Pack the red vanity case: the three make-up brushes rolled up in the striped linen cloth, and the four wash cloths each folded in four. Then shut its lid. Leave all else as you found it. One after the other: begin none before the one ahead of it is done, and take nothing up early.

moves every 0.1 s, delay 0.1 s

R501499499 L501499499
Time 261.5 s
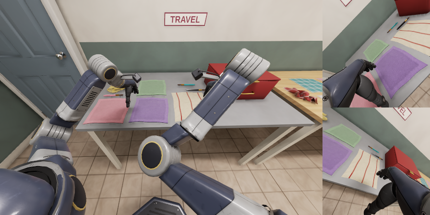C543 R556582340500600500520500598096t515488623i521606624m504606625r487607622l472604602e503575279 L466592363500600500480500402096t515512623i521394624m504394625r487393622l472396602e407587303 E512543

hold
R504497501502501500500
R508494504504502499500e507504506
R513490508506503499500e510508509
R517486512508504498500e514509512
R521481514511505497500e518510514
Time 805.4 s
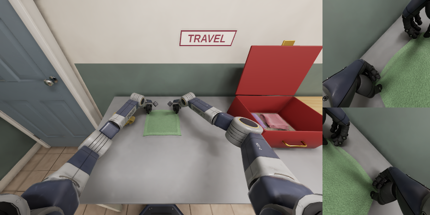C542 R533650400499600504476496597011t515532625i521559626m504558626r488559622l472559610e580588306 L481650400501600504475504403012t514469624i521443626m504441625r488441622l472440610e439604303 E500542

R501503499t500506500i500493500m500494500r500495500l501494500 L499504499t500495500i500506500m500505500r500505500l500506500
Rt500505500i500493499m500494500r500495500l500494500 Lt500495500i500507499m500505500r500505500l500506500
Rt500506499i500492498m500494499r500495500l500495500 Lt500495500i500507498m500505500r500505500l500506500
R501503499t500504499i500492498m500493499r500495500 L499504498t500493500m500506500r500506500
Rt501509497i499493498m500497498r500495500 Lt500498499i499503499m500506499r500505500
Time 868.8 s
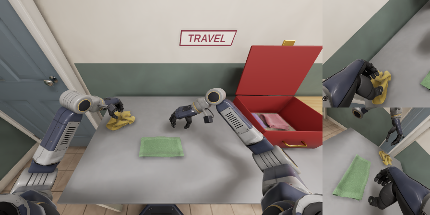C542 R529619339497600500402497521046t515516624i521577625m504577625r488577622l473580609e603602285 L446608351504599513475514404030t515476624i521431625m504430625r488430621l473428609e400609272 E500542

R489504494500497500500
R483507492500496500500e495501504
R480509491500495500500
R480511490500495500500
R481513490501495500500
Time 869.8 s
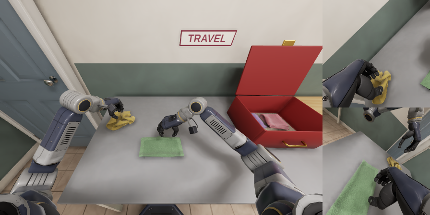C542 R512631331498600500400498504046t515516624i521577625m504577625r488577622l473580609e594608288 L446608351504599513475514404030t515476624i521431625m504430625r488430621l473428609e400610272 E500542

R487517491500497500500
R488518491e496507497
R490520492e497508495
R494521494e497510493
R498522496e498510492
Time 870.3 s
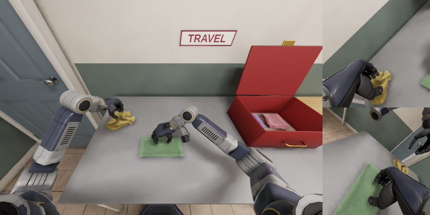C542 R505642327498600500400498501046t515516624i521577625m504577625r488577622l473580609e591612285 L446608351504599513475514404030t515476624i521431625m504430625r488430621l473428609e400610272 E500542

R501517499
R501512500
R500506499
hold
hold
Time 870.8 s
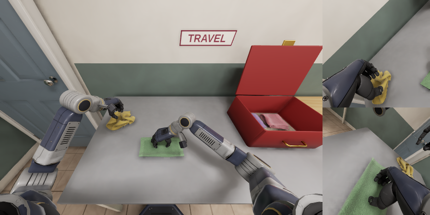C542 R505649326498600500400498501046t515516624i521577625m504577625r488577622l473580609e591615283 L446608351504599513475514404030t515476624i521431625m504430625r488430621l473428609e400609272 E500542

hold
R501501499
R501502499
R500503499
R500503499
hold
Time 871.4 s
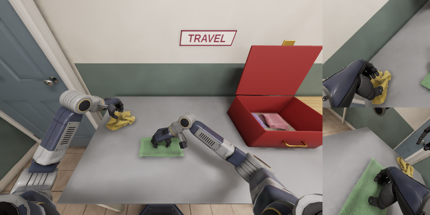C542 R505649326498600500400498501046t515516624i521577625m504577625r488577622l473580609e591615283 L446608351504599513475514404030t515476624i521431625m504430625r488430621l473428609e400609272 E500542

hold
Rt500506500i500495500m500495500r500495500l500494500
R501502499
Ri500495500r500494500l500494500
Rt500505500i500495500m500495500r500494500l500495500
R500502499t500505500i500495500m500495500r500494500l500495500
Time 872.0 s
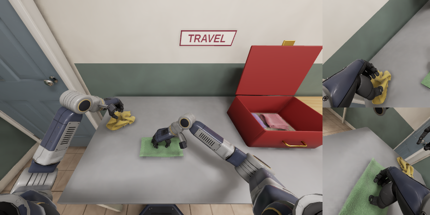C542 R505650326498600500400498501038t515520625i521573625m504573625r488572622l473573609e591615283 L446608352504599513475514404030t515476624i521431625m504430625r488430621l473428609e400609272 E500542

Ri500495500r500494500l500495500
Rt500506500i500495500m500495500r500494500l500495500
R501503499t500506500i500495500m500495500r500494500l500495500
Rt500506500i500495500r500494500l500495500
R501502499t500507500i500494500m500495500r500494500l500495500
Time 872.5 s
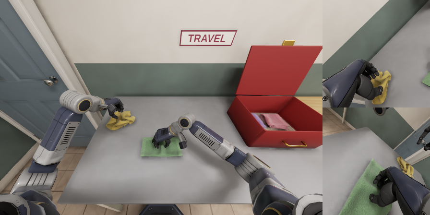C542 R505650326498600500400498501027t514525625i521567626m504566625r488563622l472566609e591615283 L446608352504599513475514404030t515476624i521431625m504430625r488430621l473428609e400609272 E500542

Rt501507500i500494500m500495500r500494500l500495500
Rt501507499i500494499m500495500r500494500l500495500
Rt500507499i500493499m500495500r500494500l500495500
Rt500507499m500495500r500494499l500495500
Ri500495500m500495500r500494499l500495500
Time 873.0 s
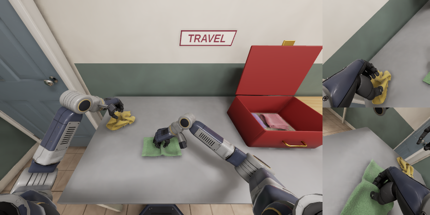C542 R505649326498600500400498501013t515531625i521559625m504559625r488554622l472558609e591615283 L446608352504599513475514404030t515476624i521431625m504430625r488430621l473428609e400609272 E500542

Rt500501500i500495500m500495500r500494500l500495500
Ri500494500m500494500l500495500
R501502499i500493499m500494499r500497500l501495500
R501502499i500492499m500493499
Ri500492498m500493499
